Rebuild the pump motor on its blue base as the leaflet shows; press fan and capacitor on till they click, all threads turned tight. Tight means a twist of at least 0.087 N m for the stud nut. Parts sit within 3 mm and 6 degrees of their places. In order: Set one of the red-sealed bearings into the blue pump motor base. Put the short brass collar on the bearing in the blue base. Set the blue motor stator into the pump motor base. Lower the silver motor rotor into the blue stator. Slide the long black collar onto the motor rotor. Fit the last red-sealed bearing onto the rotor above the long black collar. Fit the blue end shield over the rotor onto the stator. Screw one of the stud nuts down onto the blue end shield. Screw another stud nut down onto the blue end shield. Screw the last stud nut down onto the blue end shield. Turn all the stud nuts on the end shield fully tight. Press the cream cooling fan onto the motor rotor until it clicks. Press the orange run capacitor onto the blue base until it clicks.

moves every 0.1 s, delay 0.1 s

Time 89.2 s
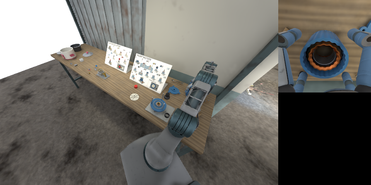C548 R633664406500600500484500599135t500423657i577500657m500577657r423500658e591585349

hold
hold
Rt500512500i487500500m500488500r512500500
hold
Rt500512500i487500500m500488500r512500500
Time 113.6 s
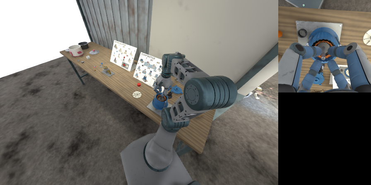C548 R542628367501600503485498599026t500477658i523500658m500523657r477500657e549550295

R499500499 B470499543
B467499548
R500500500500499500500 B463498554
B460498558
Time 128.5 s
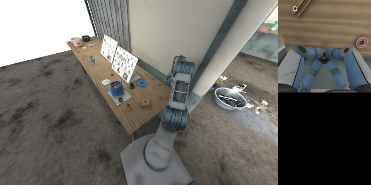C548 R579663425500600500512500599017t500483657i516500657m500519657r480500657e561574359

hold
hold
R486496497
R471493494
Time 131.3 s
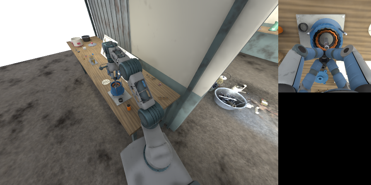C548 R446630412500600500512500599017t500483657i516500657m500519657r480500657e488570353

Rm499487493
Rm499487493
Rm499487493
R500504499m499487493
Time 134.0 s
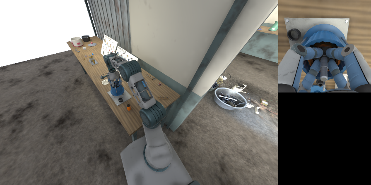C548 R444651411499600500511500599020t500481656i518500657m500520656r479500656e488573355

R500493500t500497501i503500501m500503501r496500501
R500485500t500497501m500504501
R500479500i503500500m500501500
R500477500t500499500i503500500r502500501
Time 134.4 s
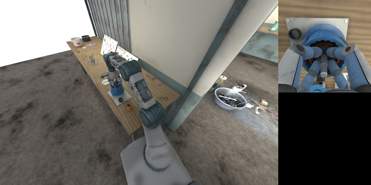C548 R444648411499600500511500599025t500479657i520500658m500522657r476500656e488572354

R500470500t500499500
R500463500m500500501r502500501
R500465500
R500473500
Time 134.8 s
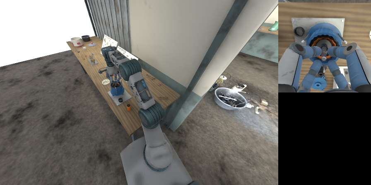C548 R444635411499600500511500599026t500477657i522500658m500523657r477500657e488570353

R500486500
R500495500
hold
hold
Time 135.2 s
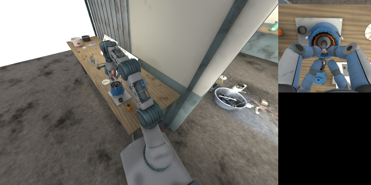C548 R444628411499600500511500599027t500477657i523500658m500523658r477500658e487570353

hold
R515498502t500488500i512500500m500512500r488500500
R532497506
R549499514
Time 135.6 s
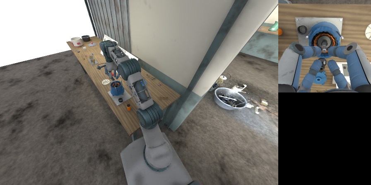C548 R446628411500600500511500599031t500475657i525500658m500525658r476500658e489569353

R556504520501500500500
R558509523
R559511524
R559512523e531503511
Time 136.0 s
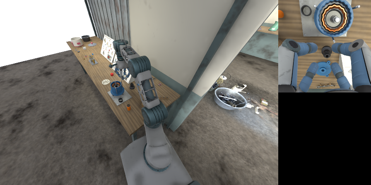C548 R468629419499600501511499599050t500465657i534500658m500535658r466500658e501566354

R558514522500500499500e531506511
R558514520
R559514519
R559515517
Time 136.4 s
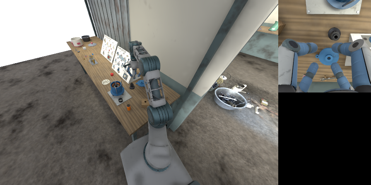C548 R492635428500600501510499599050t500465657i535500658m500535658r466500658e514568359

R559515516
R560516515501501500500
R560516514
R560516512
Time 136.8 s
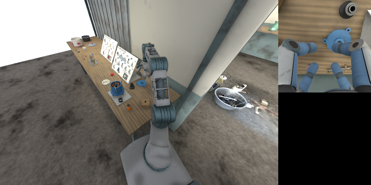C548 R517642435500600501511499599050t500465657i535500658m500535658r466500658e527571363

R560516512501500499500
R560517512
R558516512
R548514512
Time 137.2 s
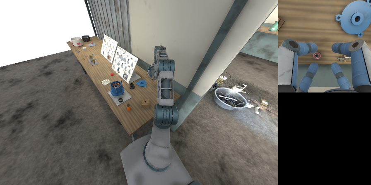C548 R543648441500600502511498599051t500465657i535500658m500535658r466500658e539577368

R535510511
R518505507
hold
R500500500
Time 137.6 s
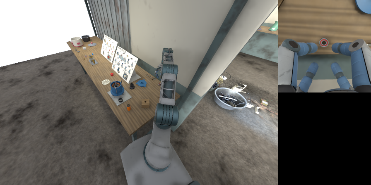C548 R558653445500600502511498599051t500465657i535500658m500535658r465500658e546587372

hold
hold
R500511500
R500523500
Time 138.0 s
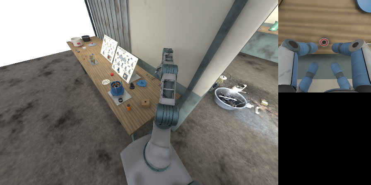C548 R558653445501600502511498599051t500465657i535500658m500535658r465500658e546587372

R500532500499500500500
R501535500
R500532500499500501500
R500527500
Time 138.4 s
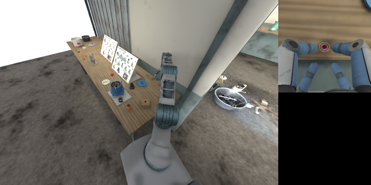C548 R559665445501600501511499599051t500465657i535500658m500535658r465500658e547590374

R500521501500500500500
R500518500
R500515500
R500514500
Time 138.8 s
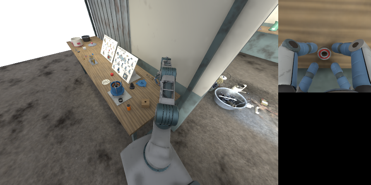C548 R559675445500600500511500599051t500465657i535500658m500535658r465500658e547594375

R500508500
R500503500
hold
hold
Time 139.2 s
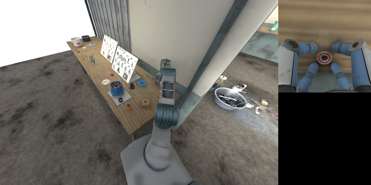C548 R559678445500600500511500599050t500465657i535500658m500535658r466500658e547595376

Rt500505500i495500500m500494500r506500500
hold
Ri494500500m500494500
Rt500505500i494500500m500494500r506500500
Ri495500500m500494500r506500500
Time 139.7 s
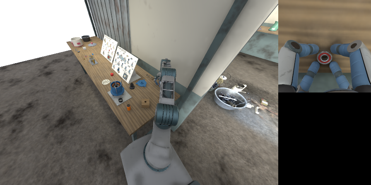C548 R559678445500600500511500599041t500470657i530500658m500530658r470500658e547595376

Rt500505500i494500500m500494500r506500500
Rt500505500i494500500m500494500r506500500
Rt500501500i498500499m500497499r503500499
Rt500514493i477500488m500477488r523500488
Rt500527484i459500472m500458471r542500471
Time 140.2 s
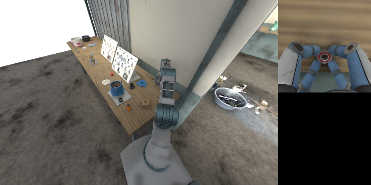C548 R559678445500600500511500599032t500474658i526500659m500525659r475500659e547595376

Rt500535475i449500457m500449456r551500456
Rt500534477m500450457r550500457
Rt500527482i458500464m500458463r543500463
Rt500528481i457500463m500458462r543500462
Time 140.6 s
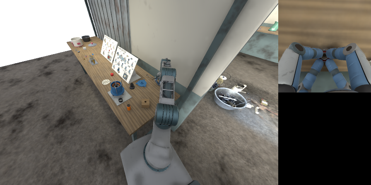C548 R559677445500600501511499599015t500482654i517500654m500516654r483500655e547595376

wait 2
R500504500
R500503500
R500502500
R500501500
R500500500
R500498500
R500491500
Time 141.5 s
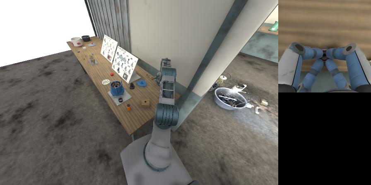C548 R559677445500600500511500599015t500482654i517500654m500516654r483500655e547595376

R500483500
R500477500
R500477500
R500478500
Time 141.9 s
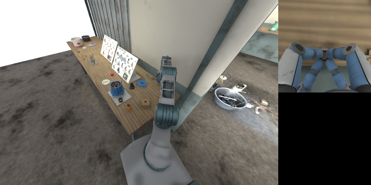C548 R559670445500600500511500599015t500482654i517500654m500516654r483500655e547592375

R500481500
R500488500
hold
hold
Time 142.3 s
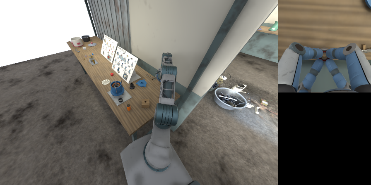C548 R559663445500600500511500599015t500482654i517500654m500516654r483500655e547590374

R499500500
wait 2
R487496495e498489495
R473492490
R459486487
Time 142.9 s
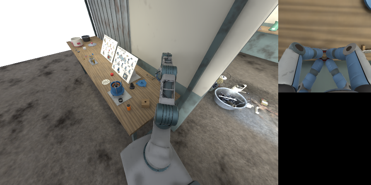C548 R557663444500600500511500599015t500482654i517500654m500516654r483500655e546589373

R450483488
R445482490
R445482489
R445481489
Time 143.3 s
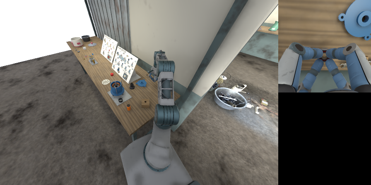C548 R537657439500600501511499599015t500482654i517500654m500516654r483500655e537578368

R445481489
R445481488
R446481487
R447481485
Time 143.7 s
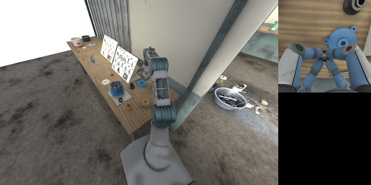C548 R514649434500600501511499599015t500482654i517500654m500516654r483500655e525571364

R447481484
R447482484
R447482483
R447482481e476498491
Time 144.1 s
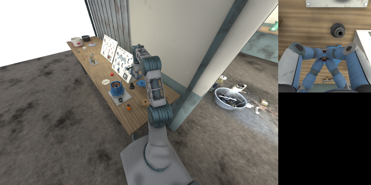C548 R492641428500600500511500599015t500482654i517500654m500516654r483500655e513568359

R448482480
R449483479
R447484479
R447487479
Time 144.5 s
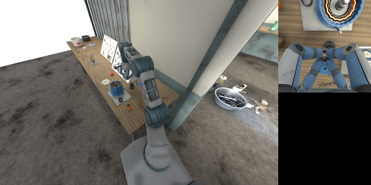C548 R470633419500600500511500599015t500482654i517500654m500516654r483500655e502566355

R449489481
R457493487
R467498493
R483501498
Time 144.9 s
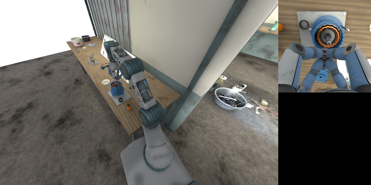C548 R449629412500600500511500599015t500482654i517500654m500516654r483500655e490568352

R495501500
R500499500
hold
hold
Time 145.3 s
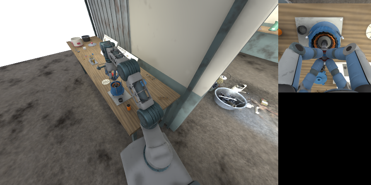C548 R444629411500600500511500599015t500482654i517500654m500516654r483500655e486570352

R500506500
R500512500
R500514500
R500513500499499500500
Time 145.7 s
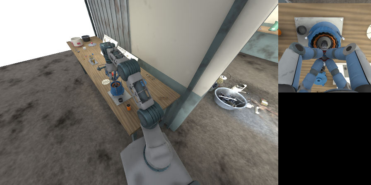C548 R444631411500600500511500599015t500482654i517500654m500516654r483500655e486570352

R500514500
R501517501
R501520500
R501522500
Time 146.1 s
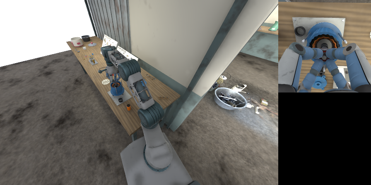C548 R444638411500600499510501599015t500482654i517500654m500516654r483500655e487571353

R500527500
R499531500
R500532500
R498503504500500500500
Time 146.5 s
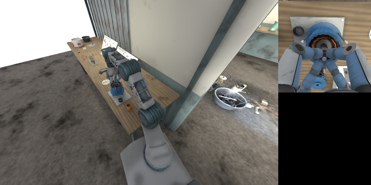C548 R443639412499600502511498599015t500482654i518500655m500516654r483500654e486570354

hold
R498504503
hold
hold
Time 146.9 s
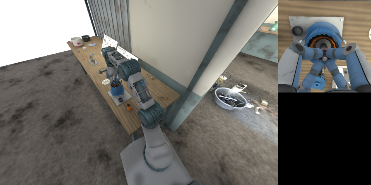C548 R444639412499600502511498599015t500482654i518500655m500516654r483500654e487570353

hold
R500497500
R500492500
R500485500
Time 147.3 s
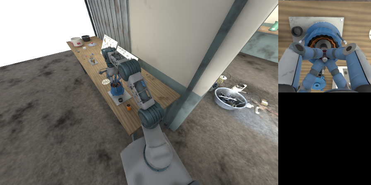C548 R444639412499600502511498599015t500482654i518500655m500516654r483500654e487570352

R500481500
R500481500
R500483501
R500487500
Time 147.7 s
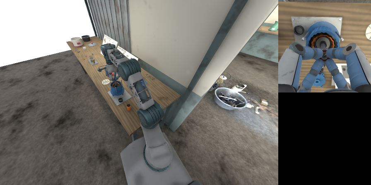C548 R444632412499600502510498599015t500482654i518500655m500516654r483500654e487569352

R500493500
hold
R500500500
hold
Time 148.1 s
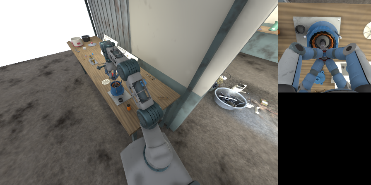C548 R444628412499600502510498599015t500482654i518500655m500516654r483500654e486569352

hold
R501505498499500499500
R502510497498500499500
R501512497498500499500
R501511499
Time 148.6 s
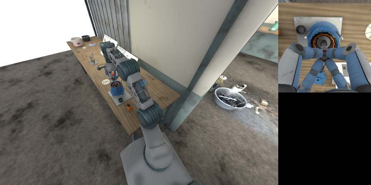C548 R444630411500600501510499599015t500482654i518500655m500516654r483500654e486570352

R500510500
R500511500
R501514500
R500517500
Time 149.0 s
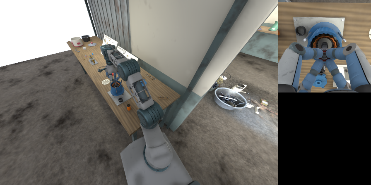C548 R444635411500600500511500599015t500482654i518500655m500516654r483500654e486570353

R500520499
R500520499
R500516500
R500511500
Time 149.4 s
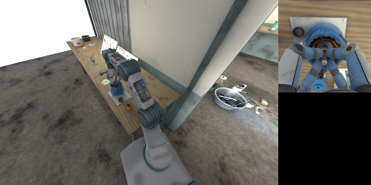C548 R444643411500600500511500599015t500482654i518500655m500516654r483500654e487571353

R500506499
hold
hold
Rt500527481i457500463m500458463r542500464
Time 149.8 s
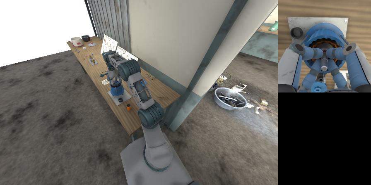C548 R444646411500600500511500599015t500482654i518500655m500516654r483500654e487571353

Rt500519488i467500475m500468476r532500477
Rt500502498i491500494m500492494r508500495
Rt500489503i510500502m500512502r489500503
Rt500487504i514500503m500515503r485500504
Rt500487505i516500504m500518505r483500505
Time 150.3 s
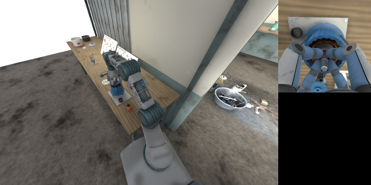C548 R444646411500600500511500599017t500480653i518500654m500517653r483500653e487571353

Rt500495502i509500503m500509503r491500503
Ri502500501m500502501r498500501
R500498501t500501500i499500500
R500491501
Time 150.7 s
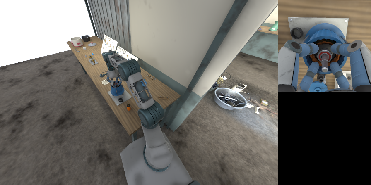C548 R444646411500600500511500599044t500469658i532500658m500532658r468500658e487571353

R500482500
R500474500
R501470500e503499500
R500469500
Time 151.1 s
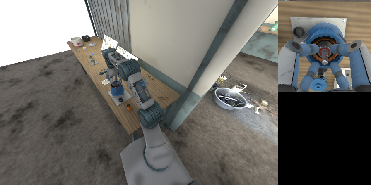C548 R444639411500600500511500599042t500469658i531500658m500531658r469500658e487570353

R501470500
R500481499
hold
hold
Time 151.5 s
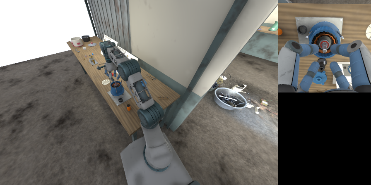C548 R444628411500600500511500599042t500469658i531500658m500531658r469500658e487570353

hold
R499500500
hold
hold
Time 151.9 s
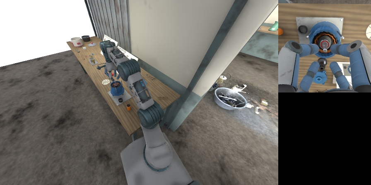C548 R444628411500600500511500599042t500469658i531500658m500531658r469500658e486570353

R512498492500498500500t500493500i507500500m500507500r493500500
R526496484500496500500
R543498484501494501500
R552505492501492500500
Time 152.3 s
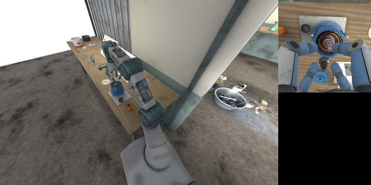C548 R449628408500600500508500600052t500464658i535500658m500535658r465500658e492565349

R555513504501491500500
R553518514501491500500
R550521522500491500500
R548522528500491500500
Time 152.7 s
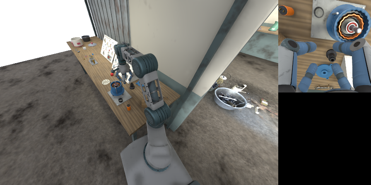C548 R471632408500600502495498600056t500462658i538500658m500538658r462500658e508559345

R545523532501492500500
R543523535502492500500
R539522538502491499500
R536521542502491499500
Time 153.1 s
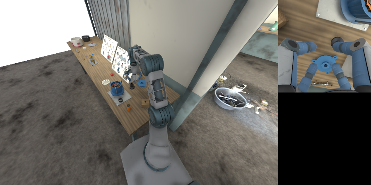C548 R490642421499600503483497598056t500462658i538500658m500538658r462500658e516563353

R531519546501492500500
R526516547501492500500
R518512542502493499500
R510508533502495499500
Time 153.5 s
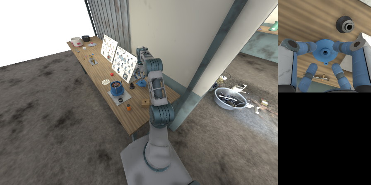C548 R504650440499600504470496595056t500462658i538500658m500538658r462500658e519577367

R503503518
R500501507501499500500
hold
hold
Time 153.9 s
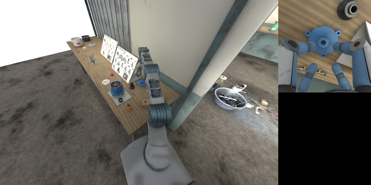C548 R507652449499600505466495594056t500462658i538500658m500538658r462500658e518588374

hold
R500514499
R501528499499500500500
R501536500498500500500
